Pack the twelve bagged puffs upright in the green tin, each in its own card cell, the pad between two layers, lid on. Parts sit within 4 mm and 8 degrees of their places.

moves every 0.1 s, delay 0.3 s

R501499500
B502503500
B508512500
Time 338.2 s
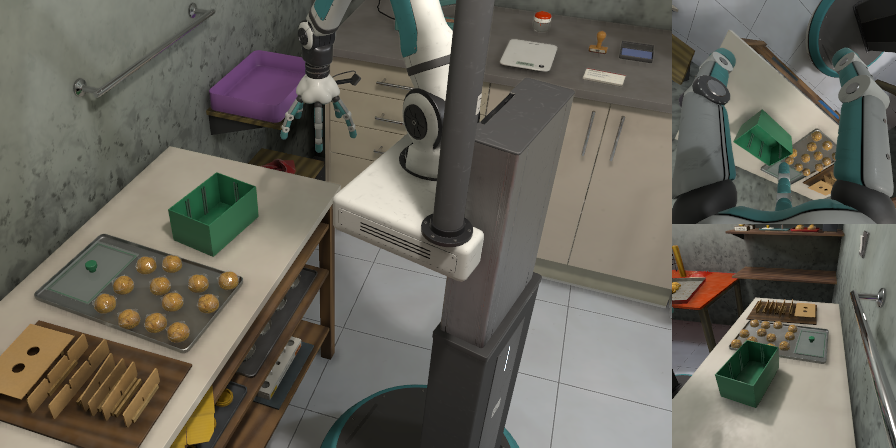C538 R490730637500600500443500418158t500410647i585472647m553573647r447573647l415472647e526590581

B516525500
B524537499
B530545499
B533549499
R500500500 B533549500
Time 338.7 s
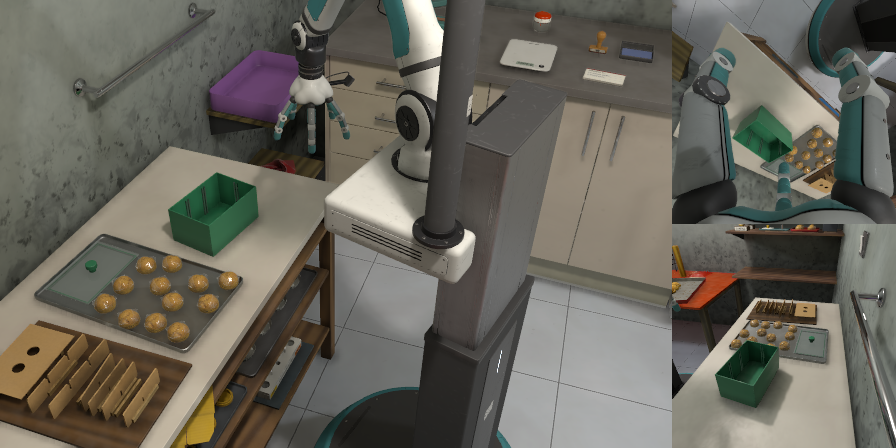C538 R480729633500600500443500418158t500410647i585472647m553573647r447573647l415472647e515590576

B531547500
B527541500
B521533499
B514521499
B506509500
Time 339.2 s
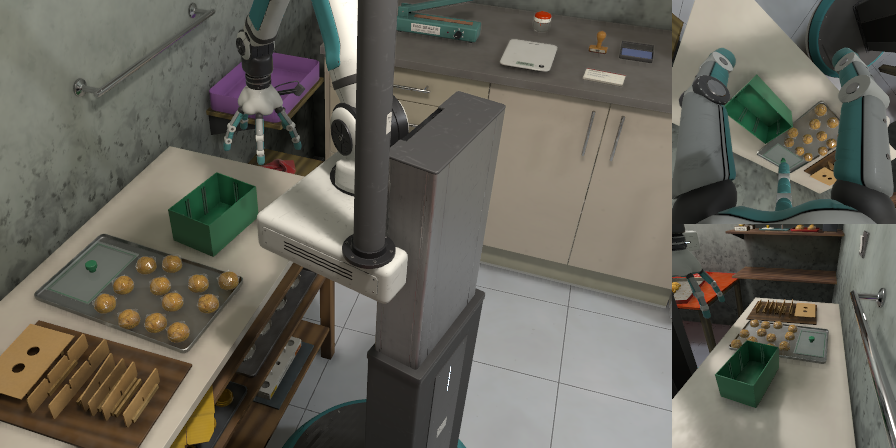C538 R451730622500600500443500418158t500410647i585472647m553573647r447573647l415472647e487590565

hold
hold
hold
hold
hold
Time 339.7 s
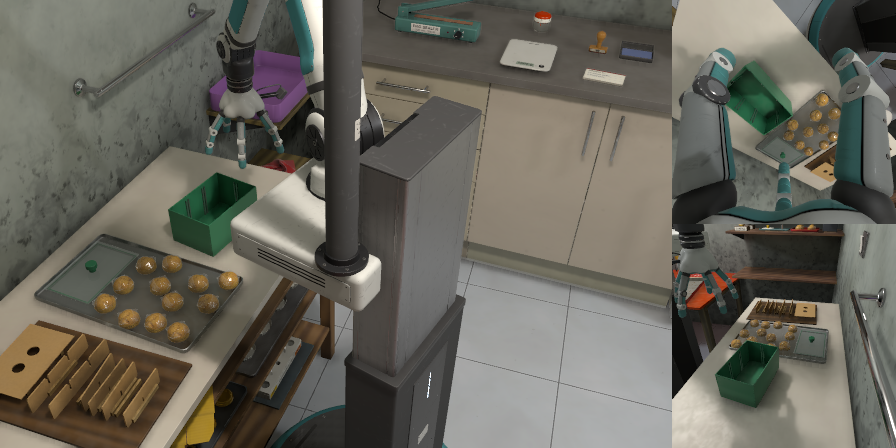C538 R446729620500600500443500418158t500410647i585472647m553573647r447573647l415472647e482590563

hold
hold
hold
R499495497t500503500i497501500m498498500r502498500l503501500
R496490493500501500500t500506500i494502500m496495500r504495500l506502500
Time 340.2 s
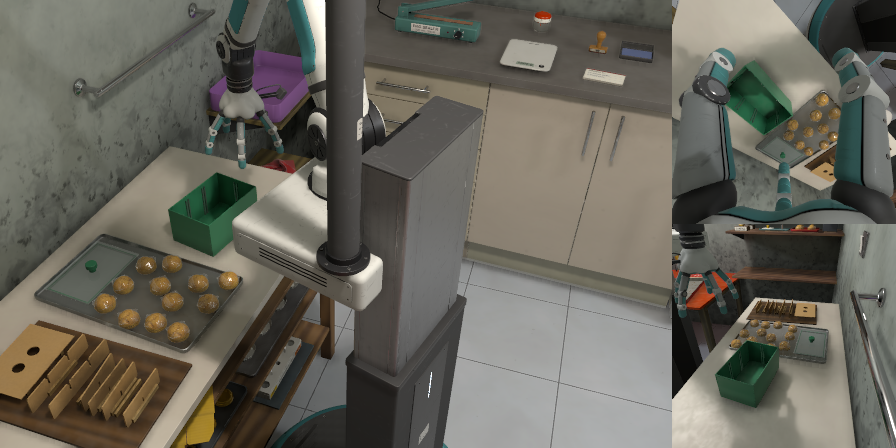C538 R445730619500600500443500418158t500410647i585472647m553573647r447573647l415472647e481590563

R489490482500502500500t500509500i491503500m495493500r505493500l509503500
R481493471500502500500t500510500i491503500m494492500r506492500l509503500
R475496462500503500500t500509500i490503500m494491500r506491500l510503500
R472498460500503500500t500507500i490503500m494491500r506491500l510503500
R473499458500503501500t500505500i490503500m494491500r506491500l510503500
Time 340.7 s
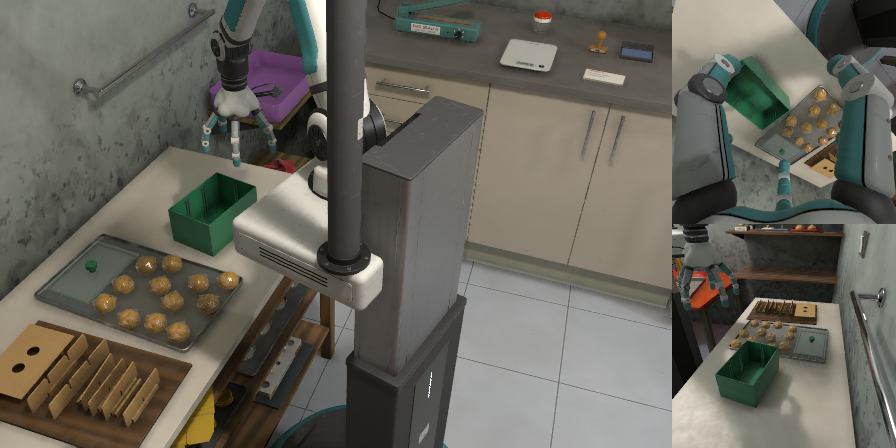C538 R440726612500600500441500419144t500420647i576475647m547565647r453565647l424475647e481588558

R473499459500502501500t500505500i490504500m494491500r506491500l510504500
R473499458499502500500t500506500i490504500m494491500r506491500l510504500
R473499459499503500500t500508500i490504500m493491500r507491500l510503500
R475500462499503501500t500508500i489503500m493491500r507491500l511503500
R478499466499502501500t500509500i489503500m493491500r507491500l511503500
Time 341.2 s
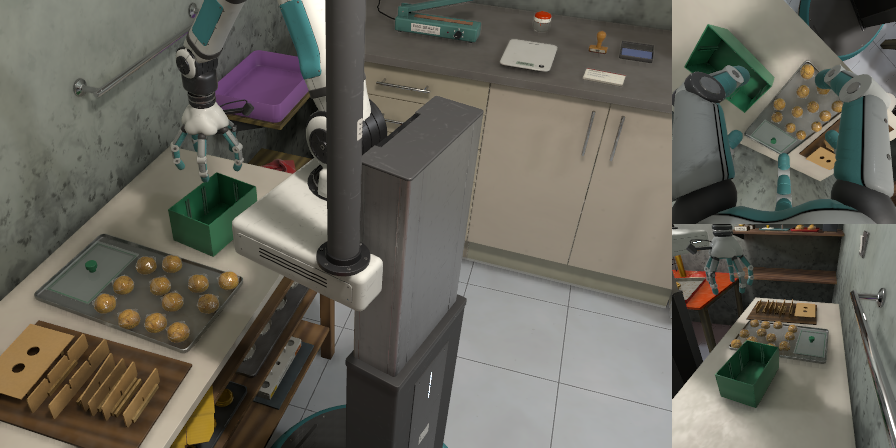C538 R426726593500600501437501422118t500429647i562480647m538553647r462553647l438480647e477586550

R484499475t500509500i489503500m493491500r507491500l511504500
R491499485500501501500t500509500i489504500m493491500r507491500l511504500
R497499494t500509500i489504500m493490500r507490500l511504500
Rt500509500i494502500m497495500r503495500l506502500
R502499501499500500500t500510500i494502500m497495500r503495500l506502500
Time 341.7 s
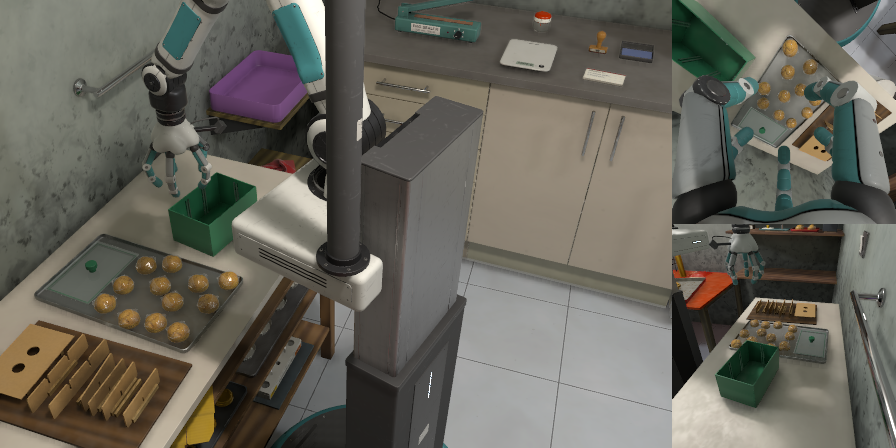C538 R413726575500600501434500425084t500444647i545485647m527538647r473538647l455486647e472586543

Rt500511500
Rt500506500
Rt500506500
Rt500503499i495501499m497496499r503496499l505501499
Rt500503500i499500500m499500500r501500500l501500500
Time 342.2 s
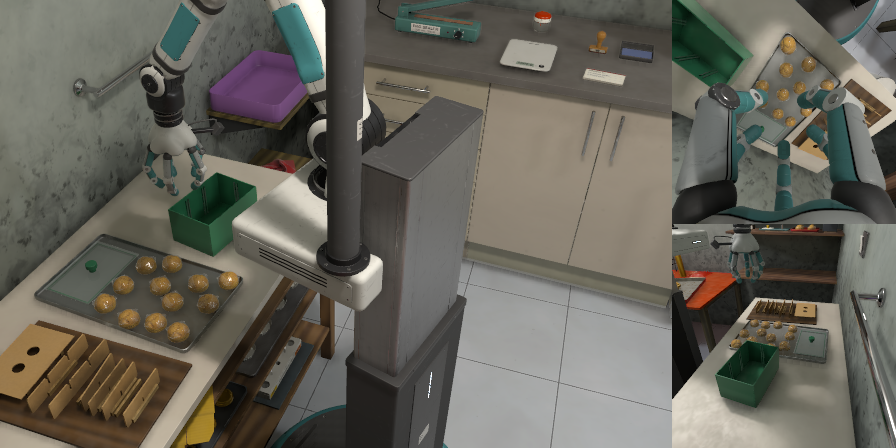C538 R413726575500600500434500425062t500459647i536488647m523531647r477531647l464488647e472586543

R503498501
Rt500501500m501501500r499501500
R502499500l499500500
Ri501500500
hold
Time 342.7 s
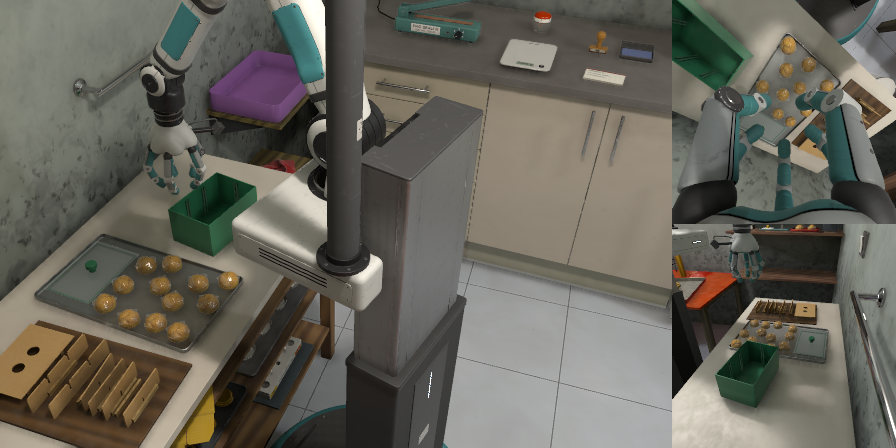C538 R413726575500600500434500425058t500463647i534489647m521530647r479530647l466489647e472586543

R502500500
R502503500e500504500
R502509500e501510500
R502514501e501516500
R501518501e500519500
R501522500e498521501
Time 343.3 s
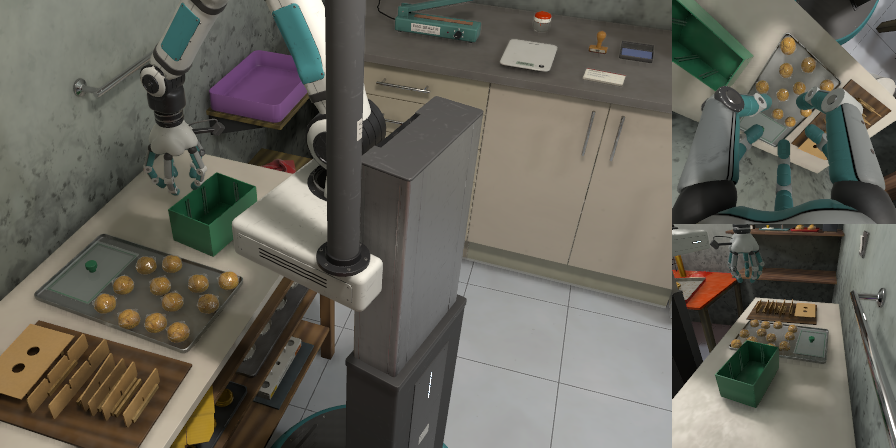C538 R413727575500600500434500425058t500463647i535489647m522530647r478530647l465489647e472588543

R502524500e497522501
R502523500e498522501
R501521500e500521500
R501520500e500521500
R502520501e500521500
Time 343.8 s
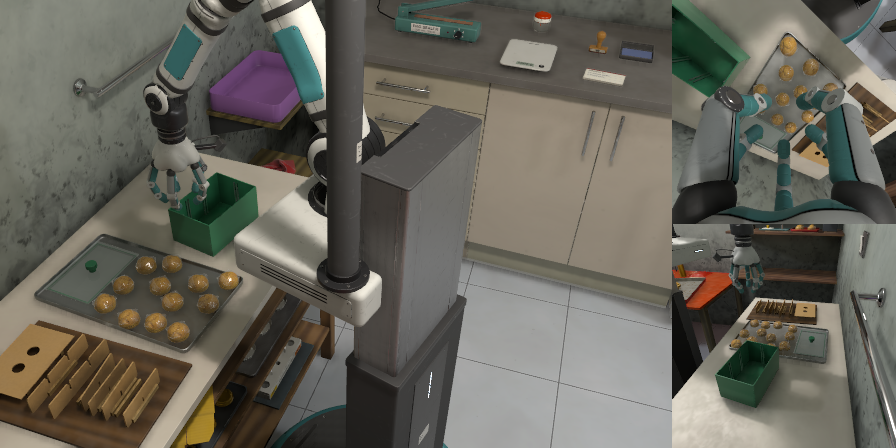C538 R413739575500600500434500425058t500463647i535489647m522530647r478530647l465489647e471600543

R502519501e501520500
R501519500e500520500
R501518500e500520499
R501520500e500520500
R502519500e501520499
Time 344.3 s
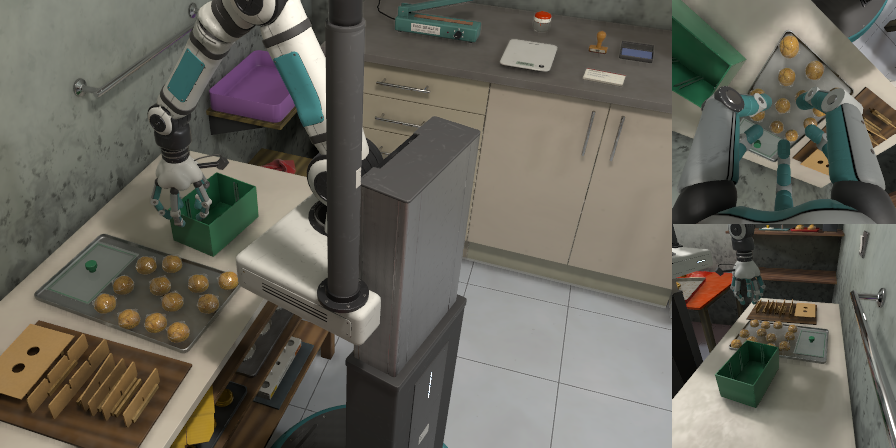C538 R413750575500600500434500425058t500463647i535489647m522530647r478530647l465489647e471611543

R502519500e501520499
R502519500e501520500
R501519501e500520500
R501520501e500521500
R501521500e500522500
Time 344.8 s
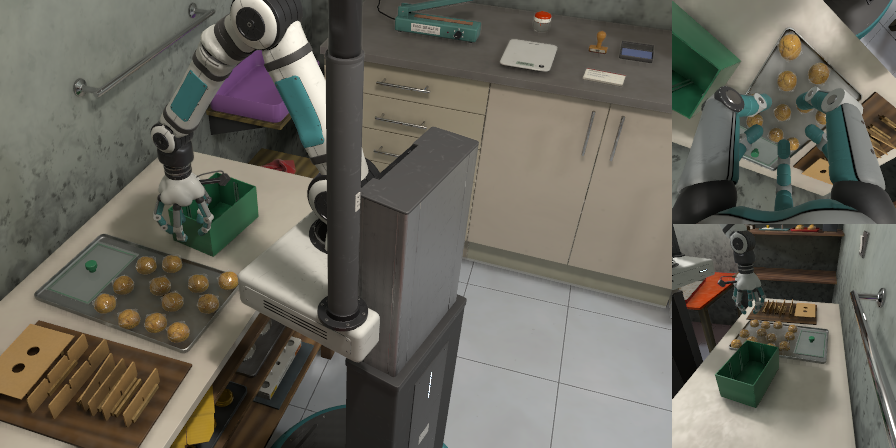C538 R413761575500600500434500425058t500463647i535489647m522530647r478530647l465489647e471622543

R501521500e500522500
R501520500e500521500
R502518500e501520499
R502514500e504518498
R502509500e504513498
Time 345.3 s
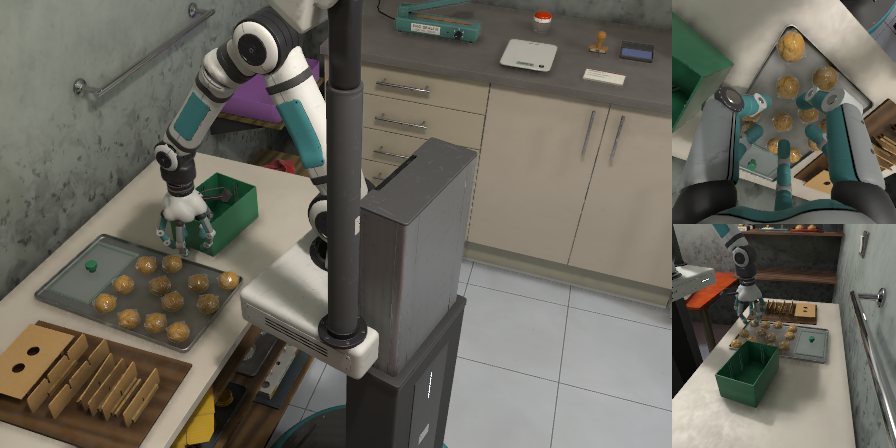C538 R413773575500600500434500425058t500463647i535489647m522530647r478530647l465489647e471633543

Re502506499
hold
hold
hold
R501500500
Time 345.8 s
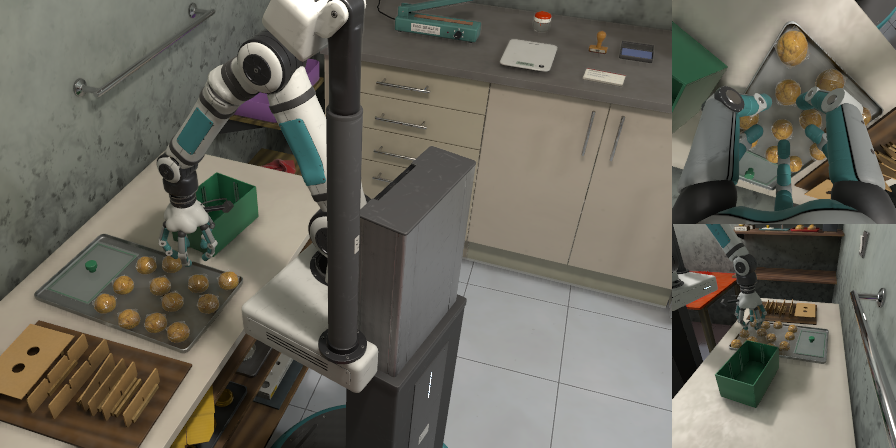C538 R413778575500600500434500425058t500463647i535489647m522530647r478530647l465489647e472639543

R501499500
R501495500
R501489500
R502484500
R502482499
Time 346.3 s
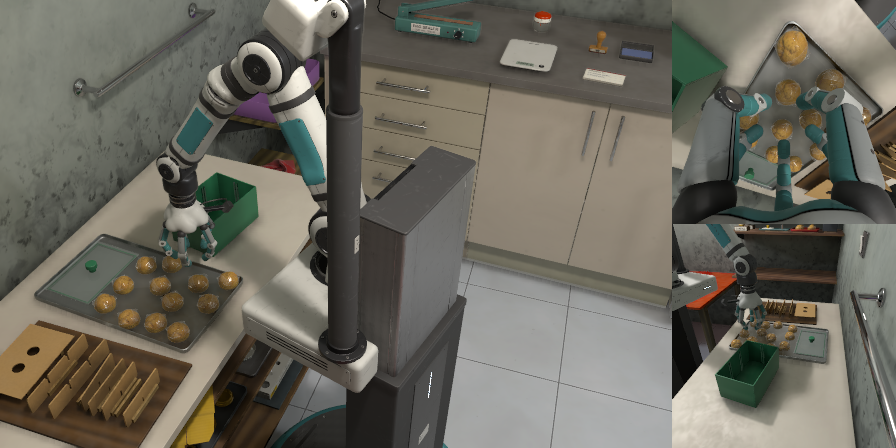C538 R413778575500600500434500425058t500463647i535489647m522530647r478530647l465489647e473639542

R503490498
R502501497
R503517496
R503528496
R503535497
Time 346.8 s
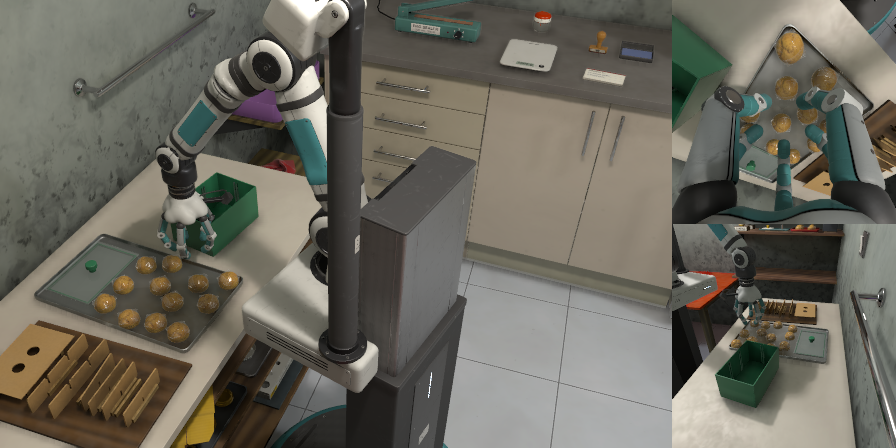C538 R414772574500600500434500425058t500463647i535489647m522530647r478530647l465489647e476637540

R502536497
R502528498
R502517499
R502507500501500501500
hold
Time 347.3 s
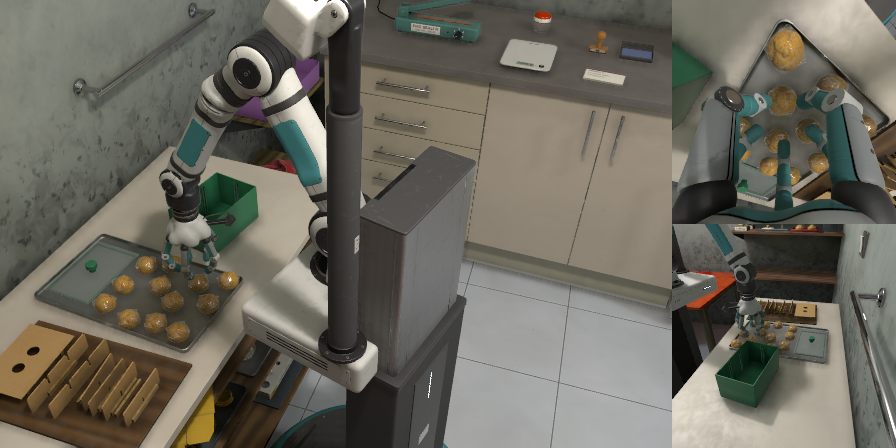C538 R414789572500600500434500425058t500463647i535489647m522530647r478530647l465489647e466643545

R501499500
hold
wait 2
R501503501t500501500i498501500m499499500r501499500l502501500
R501508502t500502499i496501499m498498499r502498499l503501499
R501513502t500509497i488504496m492490496r508490496l512504496
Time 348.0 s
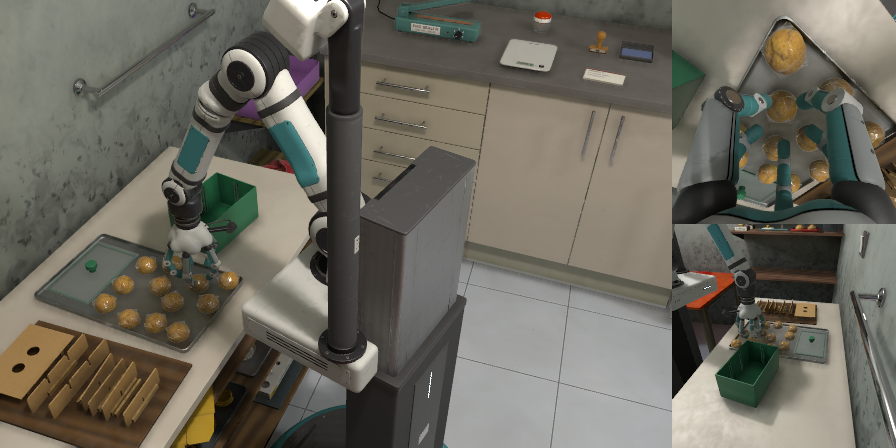C538 R415791572500600501434500425058t500463647i535489647m522530647r478530647l465489647e464643546

R502515501499500500500t500502500i498500500m499498500r501498500l501500500
R502513501t500505499i492502498m496494498r504494498l508502498
R502510501t500497502i504499502m503503502r497503502l496498502
R501505500t500498501i504499501
hold
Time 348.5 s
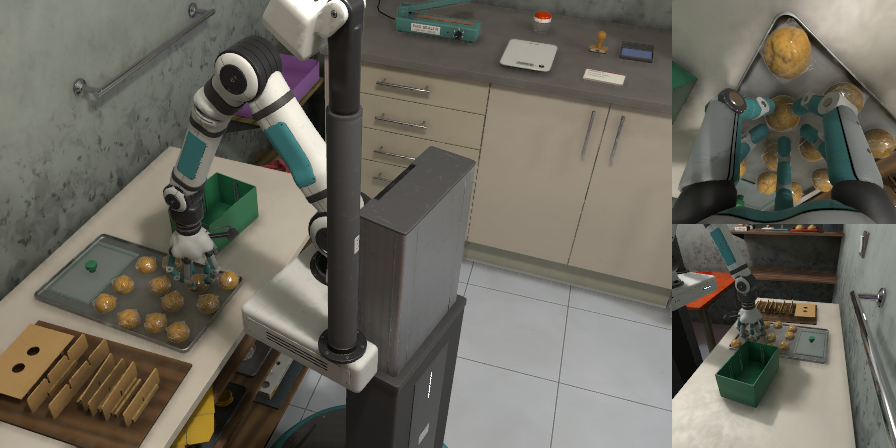C538 R415798573500600500434500425045t500468645i528491645m518524645r482524645l472491645e460647549

hold
Rm500501500r500501500l499500500
Rt500501500i499500500m499499500r501499500l502501500
Rt500505500i496501500m497496500r503496500l505502500
hold
Rt500505500i496502500m497496500r503496500l505502500
Rt500505500i495502500m497496500r503496500l505502500
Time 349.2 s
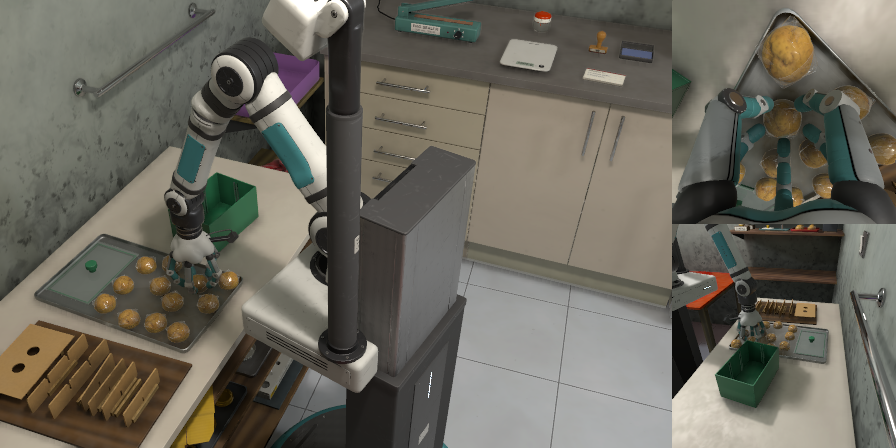C538 R415799572500600500434500425050t500467646i531490646m519526647r481526647l469490647e459648549

Rt500501499i498501499m498498499r502498499l503501499
Rt500502499i496501498m497497498r503496498l505501498
hold
Rm498497498l504501498
Rr502497498
hold
R501498500m498498499
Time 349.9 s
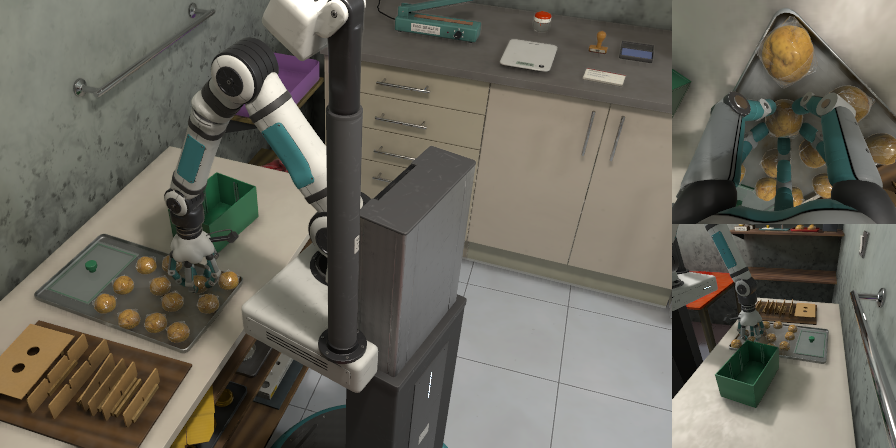C538 R415799572500600500434500425041t500471647i528491646m517523647r483523647l474491647e459648549

R501493500
R501485501
R501476501500499500500
R502471500500498500500
R501475500500497500500
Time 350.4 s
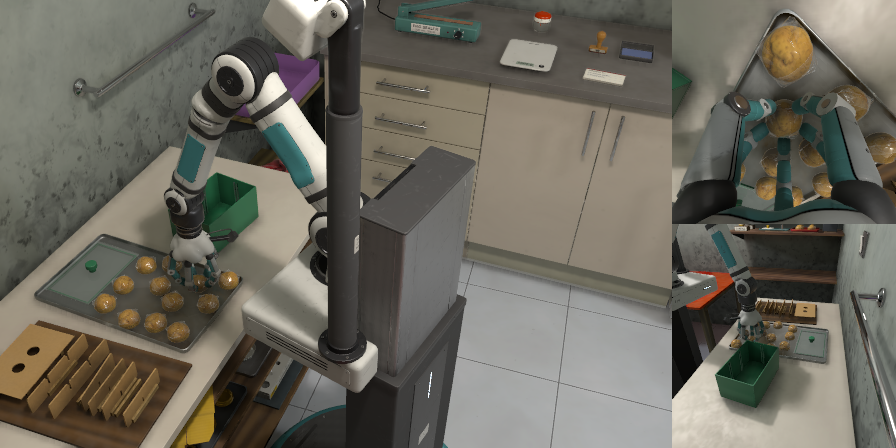C538 R415798572500600500434500425041t500471647i528491646m517522646r483523646l474491647e460647549

R501482501500496500500
R500482502500493500500
R501477503500491500500
R501471508501488501500
R502469514502485501500
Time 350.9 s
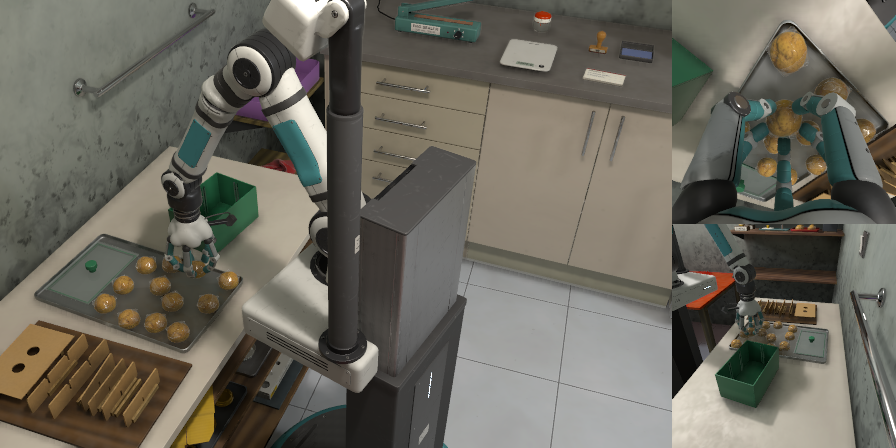C538 R415786573500600500438500421041t500471647i528491646m517522646r483523646l474491647e469641544

R502471521503483501500
R502476527504482501500
R502482532505483501500
R502487536505483501500
R503492540506483502500
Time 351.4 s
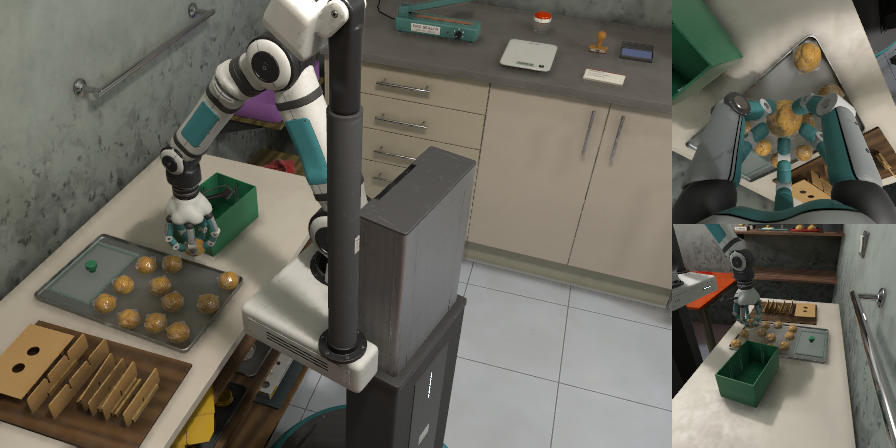C538 R415771580498600503461502408041t500471647i528491646m516522646r483523646l474491647e479636541

R503495543507484502500
R503497545508484501500
R502499546508484501500
R503500546508484501500t500503499i497500499m499499500r501497500
R503499546508484501500
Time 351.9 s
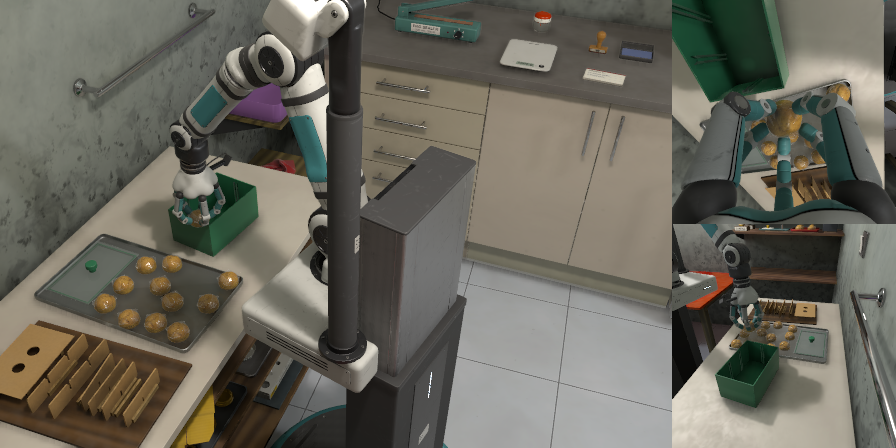C538 R416766601493599513491512401041t500471647i528491646m516522646r483523646l474491647e480637546

R503499546509484500500
R503500545509485500500
R502502540508486500500
R502505534508487500500
R502507521506490499500
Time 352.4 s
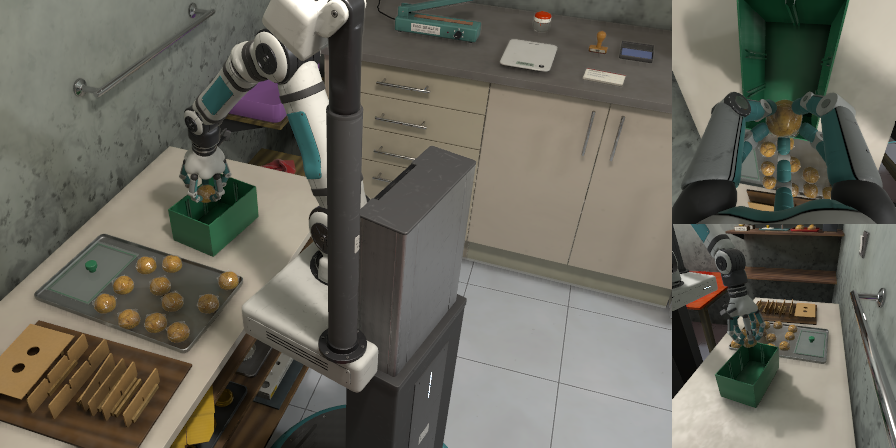C538 R417766626487596524521526406041t500472647i528491646m517522647r483523647l474491647e478641555

R502507509504494499500
R501504502
hold
R501499499501500501500
Rm499498499r502496498l503502499
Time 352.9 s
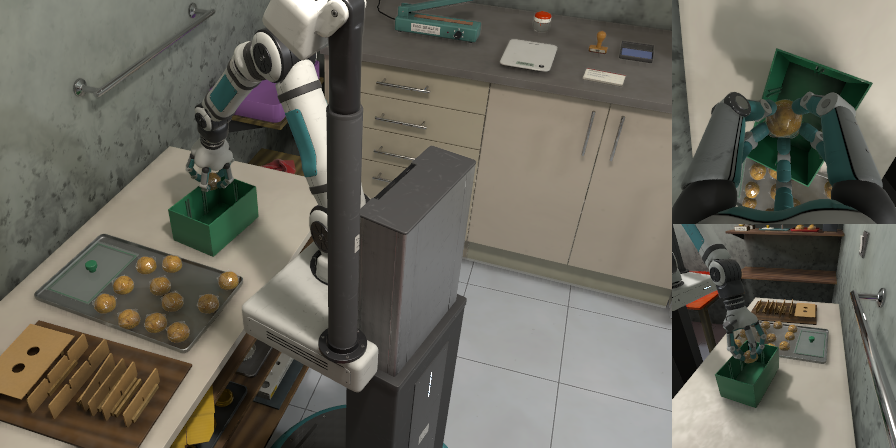C538 R418770639484594531538535414041t500472647i528491646m517522647r483523647l474491647e476644560

hold
hold
hold
hold
R500499499
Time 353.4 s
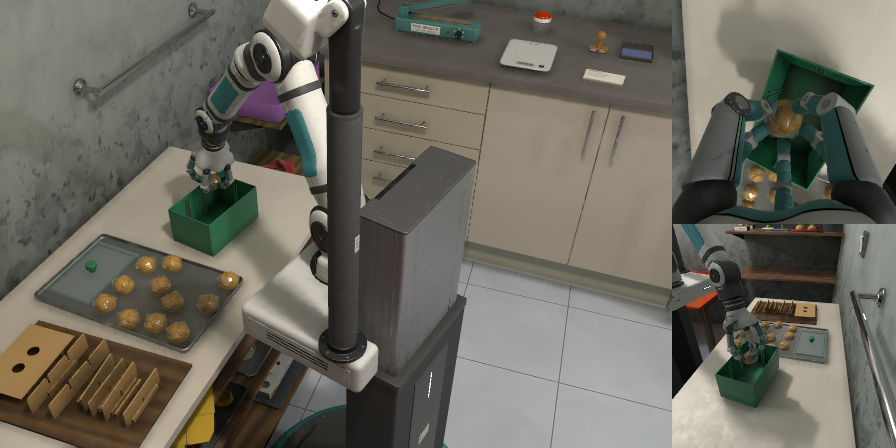C538 R418770639483593532538536415040t500472647i528491646m517522646r483523647l473492647e476643560

hold
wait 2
R501505502i496501498l504501498
R501512503
R501522503499499500500
R502531503
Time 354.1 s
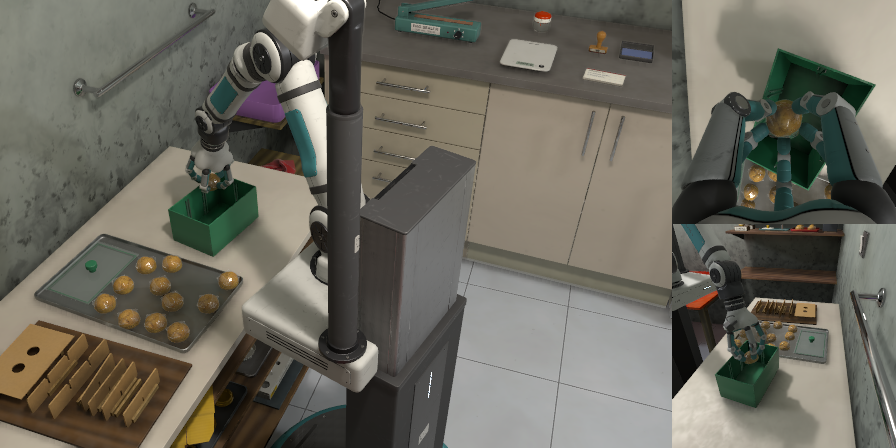C538 R417770639483593532538536415040t500472647i528491646m517522646r483523647l473492647e476644561

R502537502500500500500
R501538500
R500535499
R501531499
R501522499
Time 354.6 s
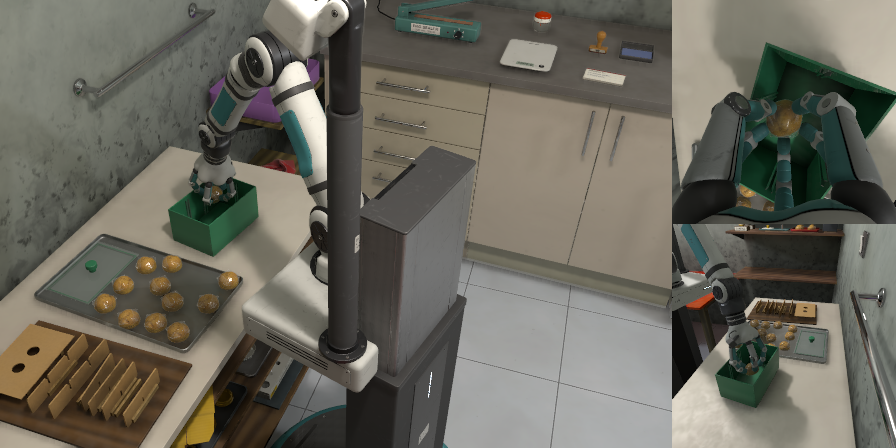C538 R418785641483594531538535414040t500472647i528491646m517522646r483523647l474491646e470651569

R501513499
R501505500
hold
hold
hold
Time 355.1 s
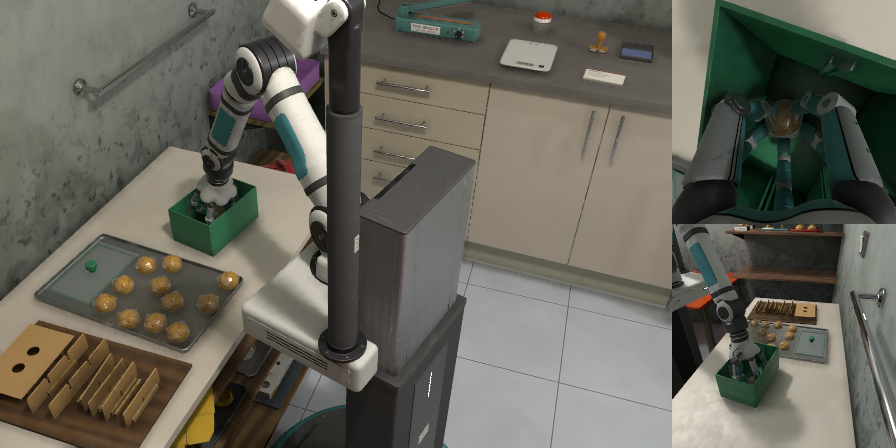C538 R417798640483594531538535414040t500472647i528491646m517522646r483523647l474491646e466657574

Rt500501499i498501499m499500499r501498499l502500499
Rt500500501i499500500m500500501r500499500l500500501
R501499499t500499500i501500500m500501500r500501500l499500500
Rt500499500m501501500r499501500
Ri501499500r499501500l499500500
Rt500498500i501499500m501501500r499501500l499500500
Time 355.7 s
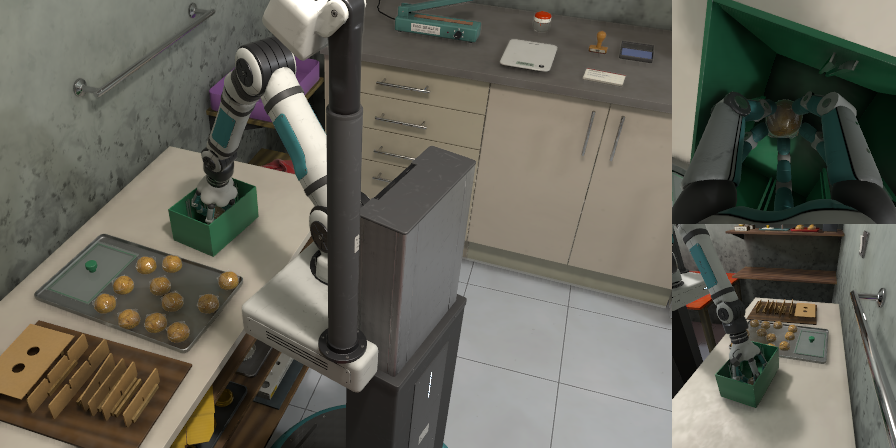C538 R417798641483594531538535415041t500471647i528491646m516522646r483523647l473491647e466657574

Ri502499500m501502500r499502500l498500500
hold
Rt500499500i501500500m501502500l498499500
Ri499501500
R501498500i499501500
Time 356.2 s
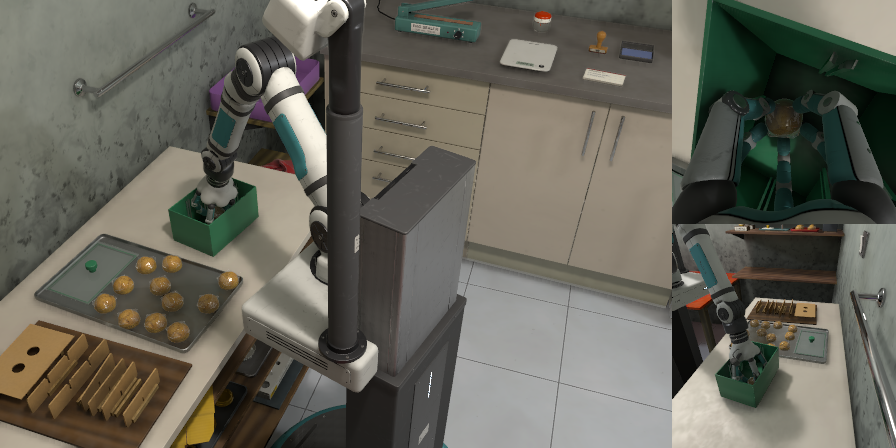C538 R418798640483594531538535415045t500469647i530490646m518524646r482525647l471491647e466657574

R501496500499501500500
R501495500
R500495500499501500500
R500496500499501500500
hold
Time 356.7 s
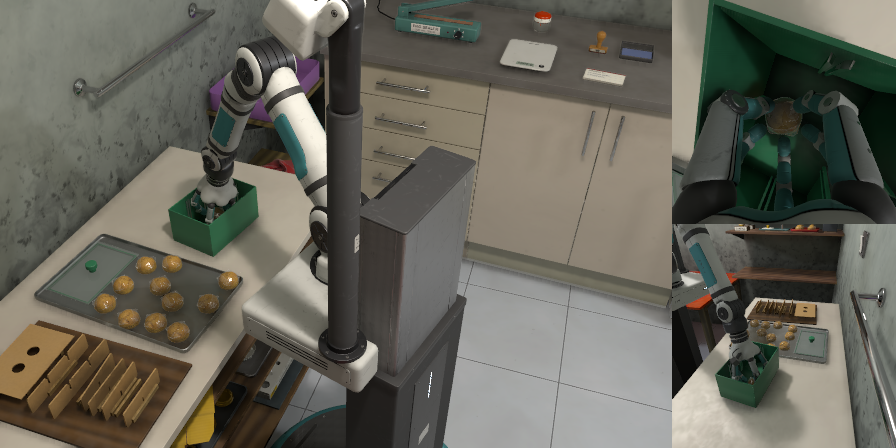C538 R418797640483594530537534414048t500468647i530490646m519525646r481526647l470490647e466657574

Ri501500500
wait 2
Rt500504500i497501500m498498500r502497500l504502500
Rt500508500i494502500m496495500r504494500l507503500
Rt500506500i491503500m494492500r506492500l506502500
Rt500506499i496501500m497496500r503495499l506502499
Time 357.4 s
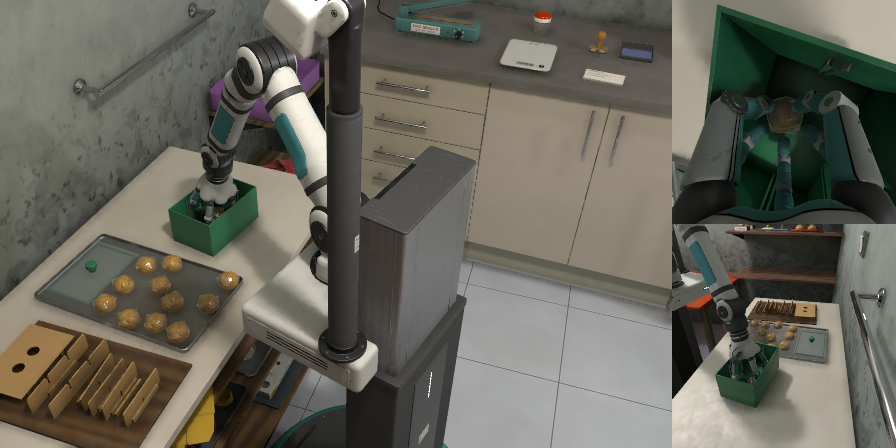C538 R417796640484594529537533413047t500468647i531490646m519525646r481526647l470490647e466656573

Rt500505500i495501500m497496500r503496500l505502500
Rt500502499i499500499m499498499r501498499l503501499
Rt500503499i495502498m497495498r504495498l505501498
Rt500501500i498501500m499498500r501499500l502500500
Rt500501499i499501499m499499499r501499499l502501499
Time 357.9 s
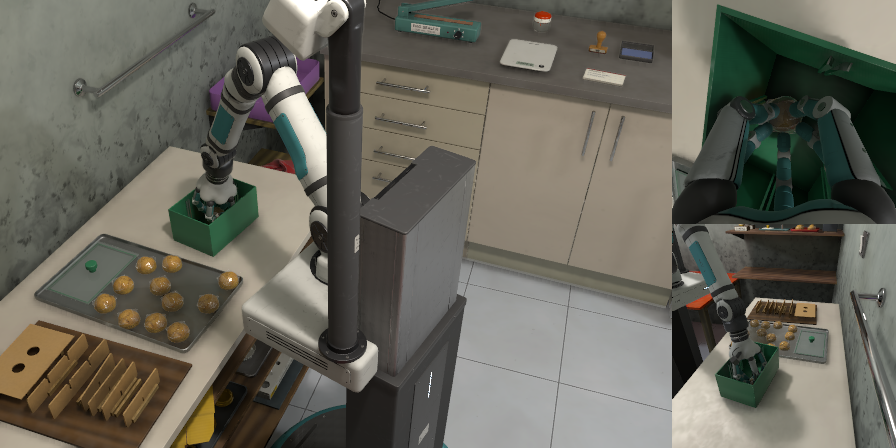C538 R417796640484594529537533413028t500478647i522493646m513518647r487518647l479493647e466656573

Rt500502499i498501499m499499499r501498499l503501499
R502499500501500500500
R502499501503500499500
R502500502505499498500m499499500
R502500502504499498500i499500500r501499500
